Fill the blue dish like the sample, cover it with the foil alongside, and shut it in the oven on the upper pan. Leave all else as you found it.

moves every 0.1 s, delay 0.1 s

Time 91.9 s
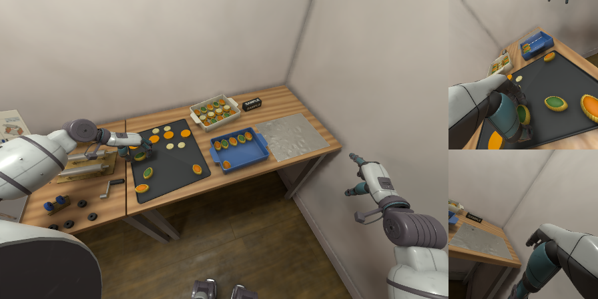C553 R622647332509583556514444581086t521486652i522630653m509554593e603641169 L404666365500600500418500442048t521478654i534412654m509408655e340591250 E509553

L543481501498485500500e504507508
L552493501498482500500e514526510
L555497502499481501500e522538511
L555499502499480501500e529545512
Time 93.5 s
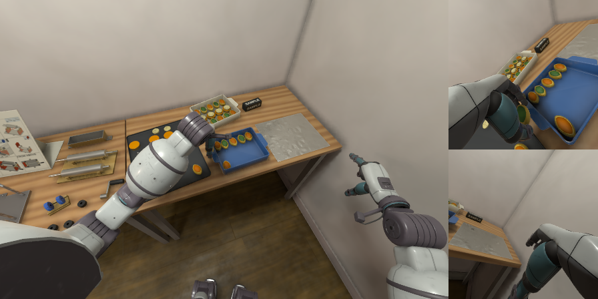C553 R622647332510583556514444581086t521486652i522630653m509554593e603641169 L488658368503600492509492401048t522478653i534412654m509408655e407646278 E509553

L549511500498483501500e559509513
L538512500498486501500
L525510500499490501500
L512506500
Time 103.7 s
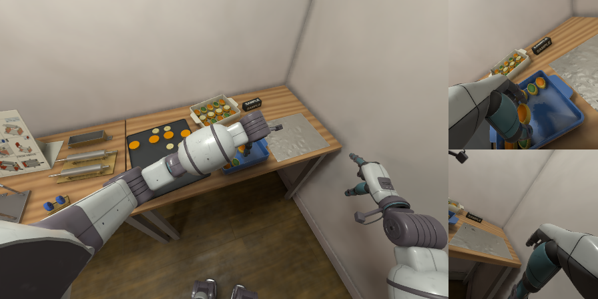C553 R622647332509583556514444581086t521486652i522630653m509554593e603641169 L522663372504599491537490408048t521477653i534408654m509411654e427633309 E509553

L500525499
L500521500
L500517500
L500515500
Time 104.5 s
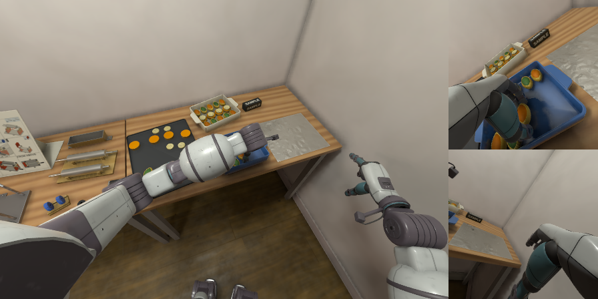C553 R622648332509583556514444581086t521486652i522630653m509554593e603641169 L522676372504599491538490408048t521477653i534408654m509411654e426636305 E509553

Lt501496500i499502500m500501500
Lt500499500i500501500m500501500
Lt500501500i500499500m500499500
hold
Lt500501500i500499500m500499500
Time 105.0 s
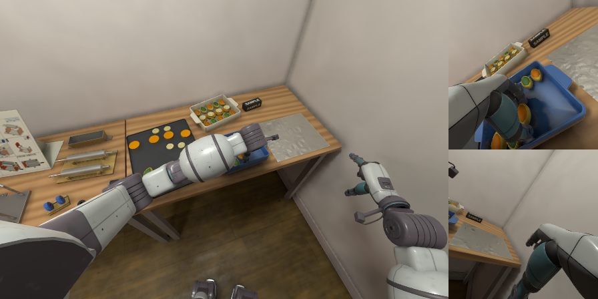C553 R622647332509583556514444581086t521486652i522630653m509554593e603641169 L522676372504599491538490408050t521478654i534406654m509410654e426636305 E509553

Lt500501500i500499500m500499500
Lt500502500i500498500m500498500
hold
Lt500501500m500497500
Li500501500m500497500
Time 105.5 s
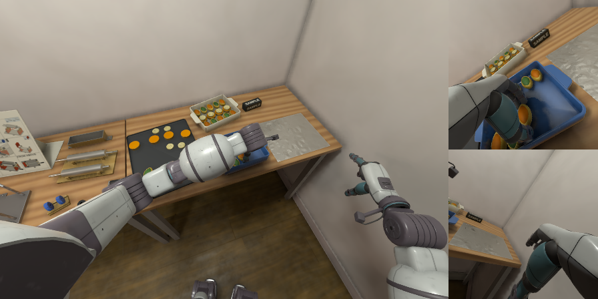C553 R622647332509583556514444581086t521486652i522630653m509554593e603641169 L522676372504599491538490408053t521480654i534405654m509408654e426636305 E509553

L500498500499500500500i500501500
L500491500494500498500t500499500
L500484500489500495500
L501484498486500494500
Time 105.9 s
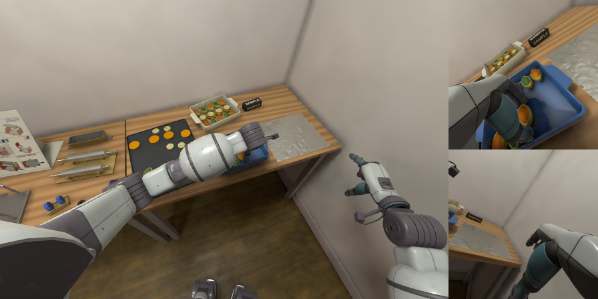C553 R622647332509583556514444581086t521486652i522630653m509554593e603641169 L522673372506599485537484409054t521480654i534405654m509405654e426635306 E509553

L502490494485500494500
L503494492484500494500
L503496491486500494500
L504497490491500497500
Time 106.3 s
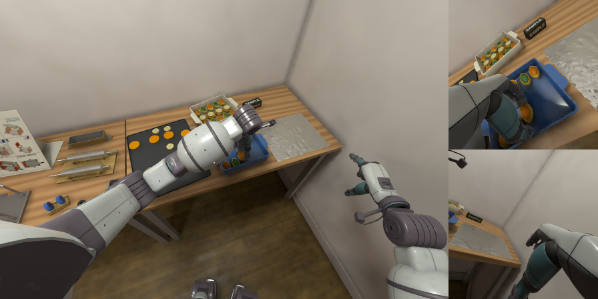C553 R622648332509583556514444581086t521486652i522630653m509554593e603641169 L523669368515592464535461415054t521479654i534405654m509405654e429636306 E509553

L504499489
L504499492
L502498495
L500488498e499496505
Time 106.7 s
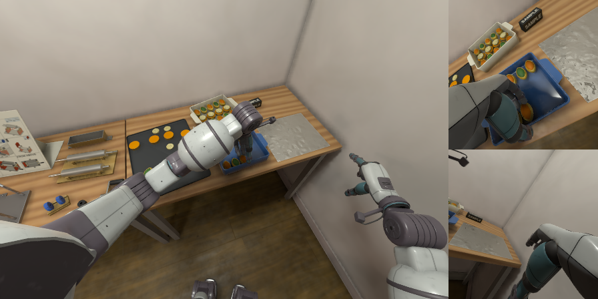C553 R622648332509583556514444581086t521486652i522630653m509554593e603641169 L525668365516590460534457417054t521479654i534405654m509405654e431637305 E509553

L497478499e497493508
L485473498502502500500
L470477494503505500500
L456487491505507500500
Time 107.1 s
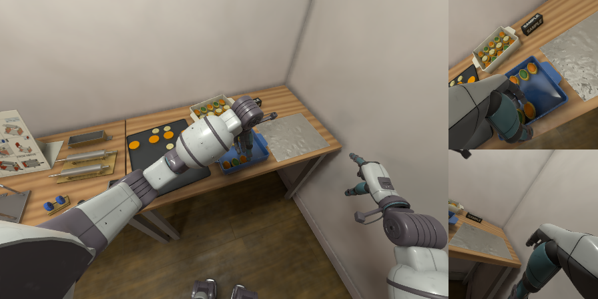C553 R621648332509583556514444581086t521486652i522630653m509554593e602641169 L520660363515591461533458415054t521479654i534405654m509405654e424634307 E509553

L449495490505507500500
L446501490505508501500
L447501490506508501500e440488478
L447501490506508501500e439484476
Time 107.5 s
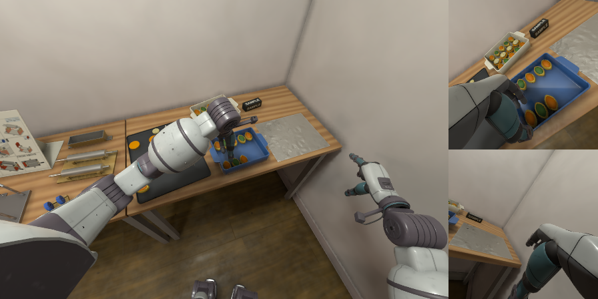C553 R622647332509583556514444581086t521486652i522630653m509554593e603641169 L503657360512594467525465410054t521479654i534405654m509405654e408633301 E509553

L447501489506508500500e440482472
L446501489505508500500e441479469
L446501489505508500500e441474467
L447501490506508501500e442469466
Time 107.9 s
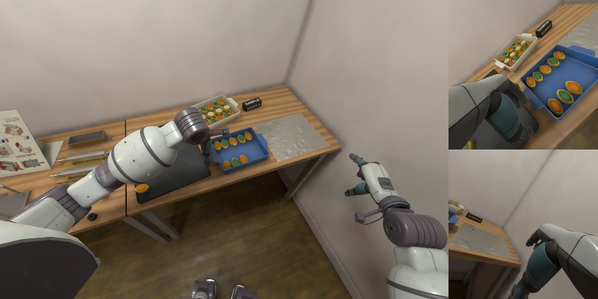C553 R622648332509583556514444581086t521486652i522630653m509554593e603641169 L480658356507596474514473405054t521479654i534405654m509405654e382626289 E509553

L447502489506507501500e443463464
L447501489506507500500
L446500489506508500500
L446502489506508500500
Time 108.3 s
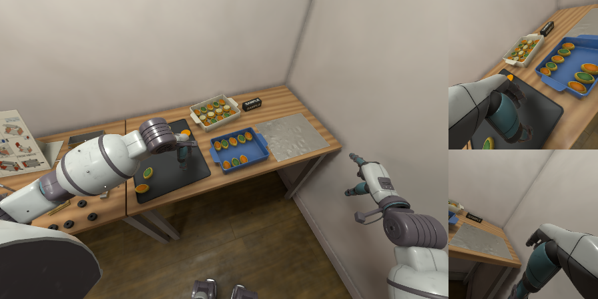C553 R622647332509582556514443581086t521486652i522630653m509554593e603641169 L457658352504598482503482402054t521479654i534405654m509405654e358610274 E509553

L446502490506508500500
L448504490506507500500
L450506490506507501500
L453513491506507501500
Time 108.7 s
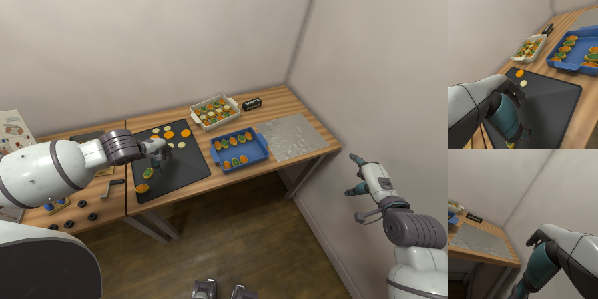C553 R622647332509583556514443581086t521486652i522630653m509554593e603641169 L432659347501600492490492401054t521479654i534405654m509405654e336575258 E509553

L456518492505507500500
L465518493504506500500
L476514495503504500500
L488509497
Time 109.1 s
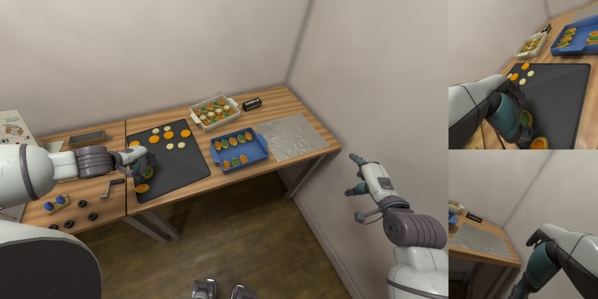C553 R622648332509583556514444581086t521486652i522630653m509554593e603641169 L417665344500600499481499402054t521479654i534405654m509405654e331555257 E509553

L495504499500501500500
hold
L500500500500500500500
hold
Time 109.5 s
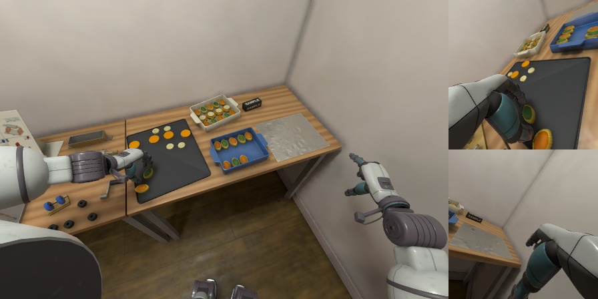C553 R622648332509583556514444581086t521486652i522630653m509554593e603641169 L414667343500600500479500402054t521479654i534405654m509405654e331551257 E509553

hold
L502504505t500501500i500499500m500499500
L504508510t500504500i500496500m500496500
L504512509
L502512506
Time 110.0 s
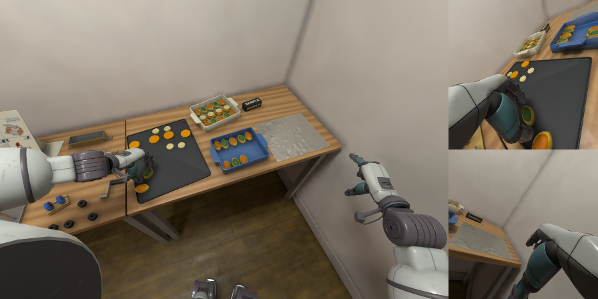C553 R621648332509583556514444581086t521486652i522630653m509554593e603641169 L414669345500600500479500402056t521480654i534404654m509403654e331556256 E509553

L501513503
L500512501
L500512500e502510500
L500511500
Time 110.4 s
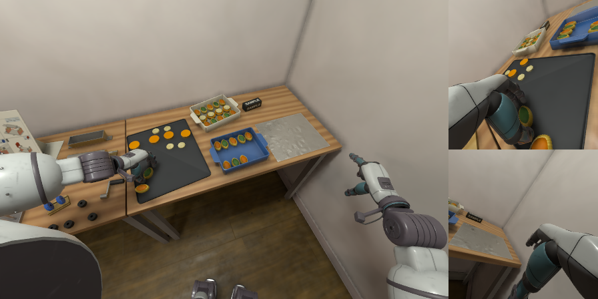C553 R622648332509583556514444581086t521486652i522630653m509554593e603641169 L415674347500600500479500402061t521483653i534401654m509401654e332565255 E509553

L500507501
hold
hold
hold
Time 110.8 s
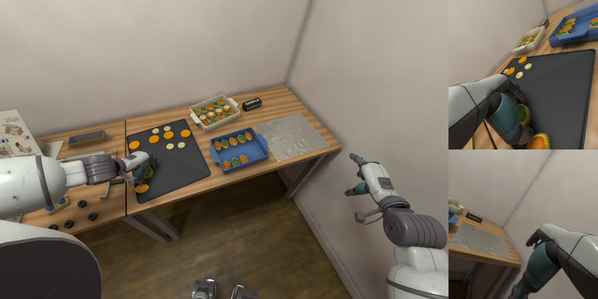C553 R622647332509583556514444581086t521486652i522630653m509554593e603641169 L415677347500600500479500402061t521483653i534401654m509401654e333567255 E509553

Lt500495500i500504500m500503500
Lt500494500i500505500m500505500
Lt500494500i500505500m500505500
Lt500495500i500505500m500505500
Lt500496500i500505500m500505500
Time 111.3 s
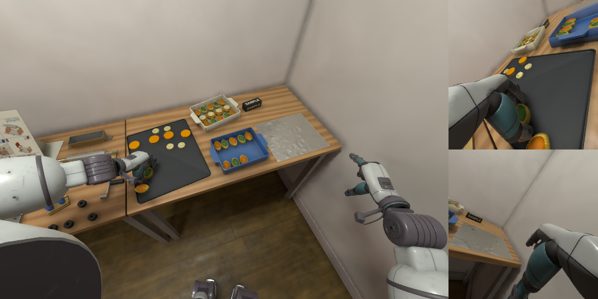C553 R622647332509583556514444581086t521486652i522630653m509554593e603641169 L415677347500600500479500402051t521478654i534407654m509406654e333567255 E509553

Lt500501500i500505500m501500500
Lt500498499i499500500m500501500
Lt501494499i499500500m500502499
L500493500
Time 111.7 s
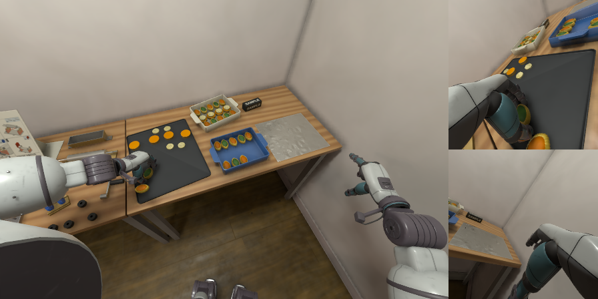C553 R622648332509583556514444581086t521486652i522630653m509554593e603641169 L415677347500600500479500402049t521478653i534409655m509407655e333567255 E509553

L500482500i500502499m500503499
L502469500
L505461501500499500500t500495500
L517462504499497500500i500502500
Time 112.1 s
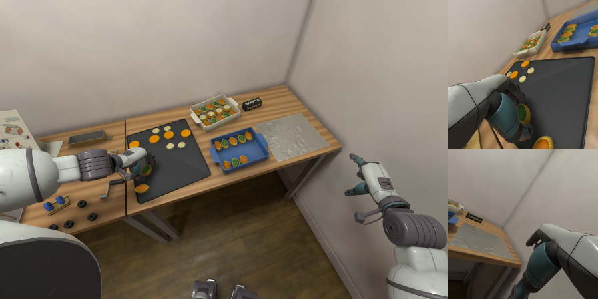C553 R622647332509583556514444581086t521486652i522630653m509554593e603641169 L416668347500600500479500402048t522476653i534409654m509407654e332560256 E509553

L533473508499495500500
L544486510498494500500
L547495512499494500500
L549499513499493500500
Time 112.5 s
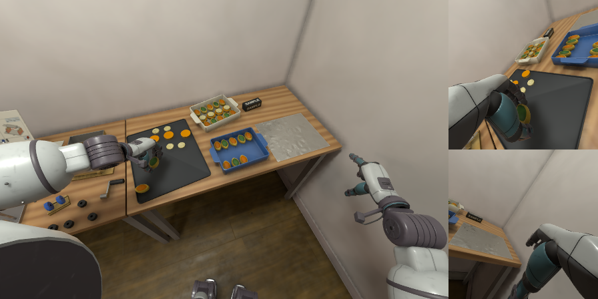C553 R622647332509583556514444581086t521486652i522630653m509554593e603641169 L432658351500600498488498401048t522476654i534409654m509407654e337579258 E509553

L552500513499493500500
L555499513499493500500e547572528
L555499514499492500500e552563533
L555500514499492501500t499496499
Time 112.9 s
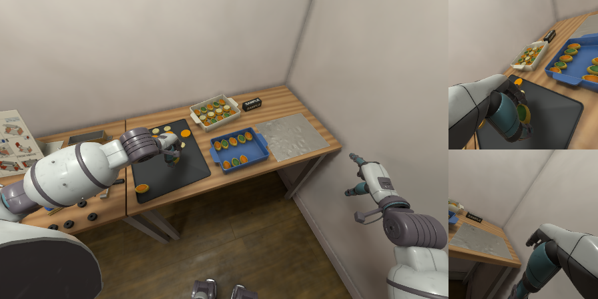C553 R622647332510583556514444581086t521486652i522630653m509554593e603641169 L451658356501600497497497400048t522476654i534409654m509407654e350604265 E509553

L554500514499492501500
L554500514499492500500
L554500514499493500500
L555500513499493500500e560527532
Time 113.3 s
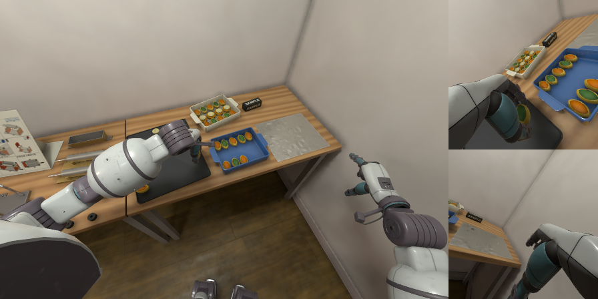C553 R622647332510583555514444582086t521486652i522630653m509554593e603641169 L474658362502600495509495401048t521477653i534409654m509407654e374625279 E509553

L555500513499492500500e560522531
L554500514499492500500e561518528
L554501513499493500500e561515525
L554499513499493500500e561510524
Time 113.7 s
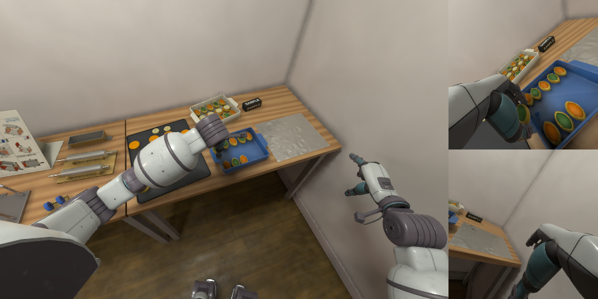C553 R622648332510583555514444582086t521486652i522630653m509554593e603641169 L496659367502600493520493402048t521477653i534409654m509407654e400635292 E509553

L554500513499492500500e561507522
L553501514499492500500e559504519
L551506513499493500500e556502515
L545509511500493500500e549501511
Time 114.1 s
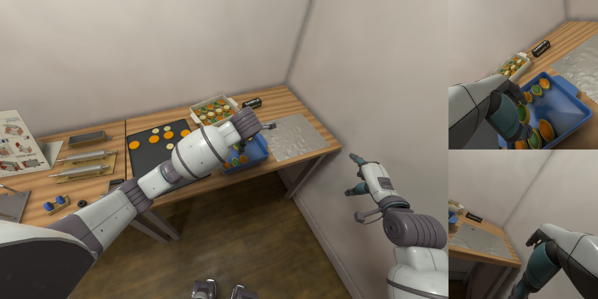C553 R621648332509583555514444582086t521486652i522630653m509554593e602641169 L522659374503600491532490406048t521477653i534409654m509407654e431639303 E509553

L534510508500495500500e536500506
L522509505500497500500e523500502
L510504503e510500501
L502502500501499499500e502501500
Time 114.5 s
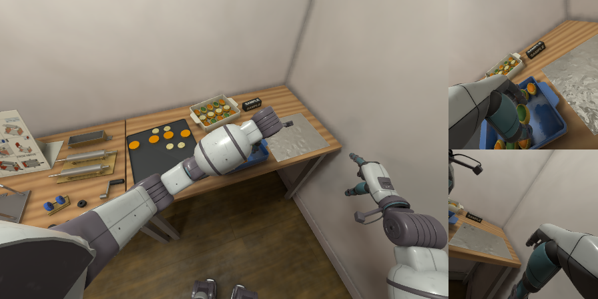C553 R621647332509583556514444581086t521486652i522630653m509554593e602641169 L532663377503599490538490408048t521477653i534409654m509407654e442638305 E509553

Le498501499
hold
L500503500
L500513500
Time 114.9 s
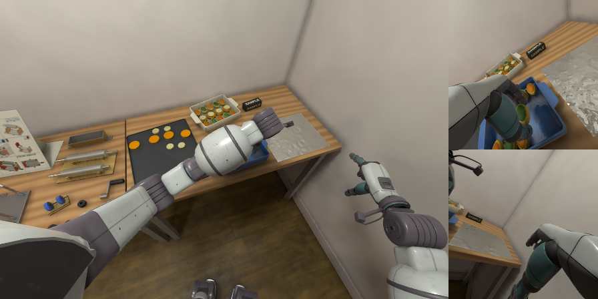C553 R622647332509583556514444581086t521486652i522630653m509554593e603641169 L532663377504600491538490408048t521477653i534409654m509407654e442639305 E509553

L500520500
L500522500
L500520500
L500518500
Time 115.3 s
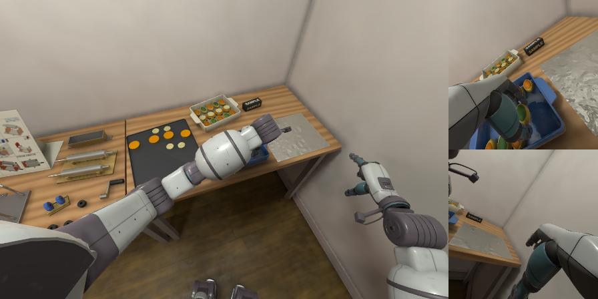C553 R622647332509583556514444581086t521486652i522630653m509554593e603641169 L532671376504600491538490408048t521477653i534409654m509407654e442640303 E509553

L500515499
hold
L500502500
hold
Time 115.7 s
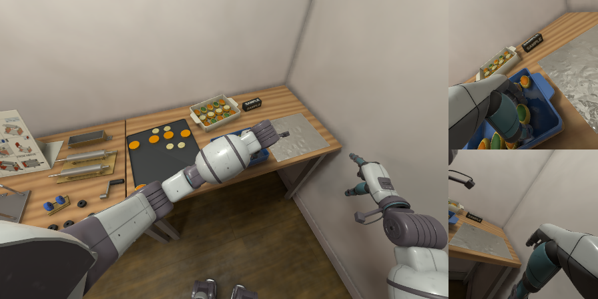C553 R622647332509583556514444581086t521486652i522630653m509554593e603641169 L532676376504600491538490408048t521477653i534409654m509407654e442642301 E509553

hold
Lt500497500i500501500m500502500
Lt500499500m500501500
Lt500501500i500499500m500499500
hold
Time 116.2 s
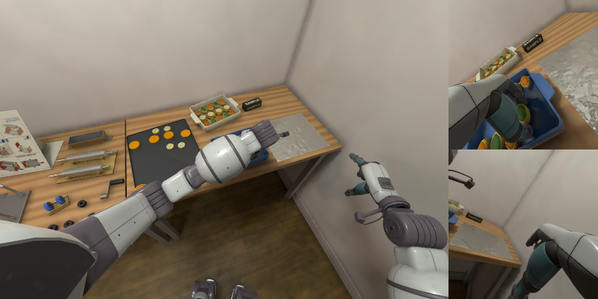C553 R622647332509583556514444581086t521486652i522630653m509554593e603641169 L532676376504600491538490408049t521477653i534409654m509407655e442642301 E509553

Lt500501500i500498500m500499500
Lt500501500m500499500
Lt500502500i500498500m500498500
Li500499500
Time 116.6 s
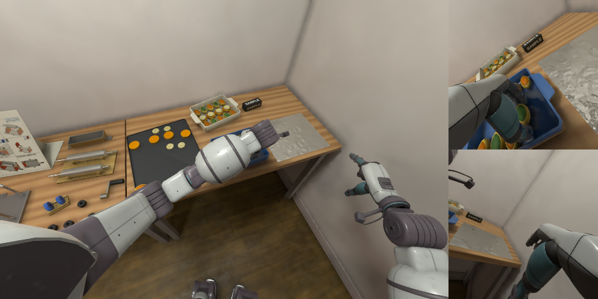C553 R622647332509583556514444581086t521486652i522630653m509554593e603641169 L532676376504600491538490408052t521479653i534407654m509406655e442642301 E509553

L500497500498500499500i500499500
L500490500492500497500i500499500m500501500e501494509
L501483500488500495500t501500500m500501500e499488517
L501484498485500494500e497485520
